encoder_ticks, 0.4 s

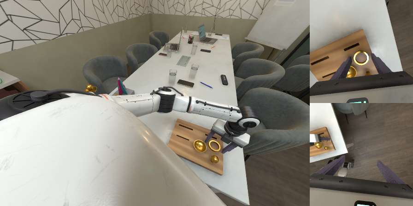R joints 113 58 -94 92 -77 105 -145, 465 -345 342, 0 0 -100, 0 -100 0, 128. L joints 63 4 -76 64 62 -88 66, 506 3 39, 0 0 -100, 15 -99 0, 78. Torso joints 379. Base. Head 48 47. Camera 123 59 597, 46 51 -73, 75 -67 0
3332,2711,974,3095,1169,3238,398,128,2769,2099,1178,2780,2749,1047,2799,78,379,0,0,2048,2597,2581

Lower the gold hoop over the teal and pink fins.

3332,2711,974,3095,1169,3238,398,128,2768,2097,1175,2780,2743,1048,2803,38,379,0,0,2048,2597,2581
